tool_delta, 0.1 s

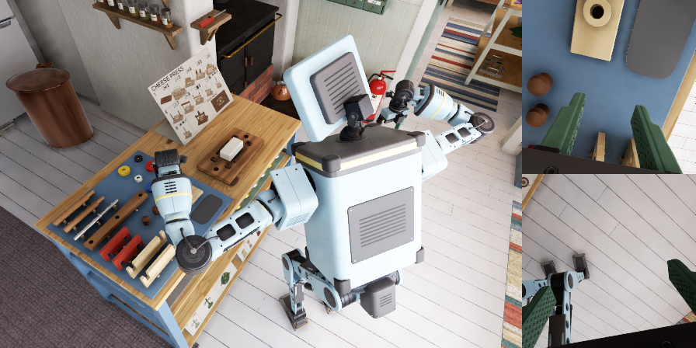R 603 953 1092, 0 100 1, 92 -1 38, 110. L -259 967 692, 0 100 0, 86 0 -50, 46. Base. Camera 1892, 3 76 65, 100 -4 0

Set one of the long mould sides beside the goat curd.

R500500501500500500500 L446503500499499500496 B500500500
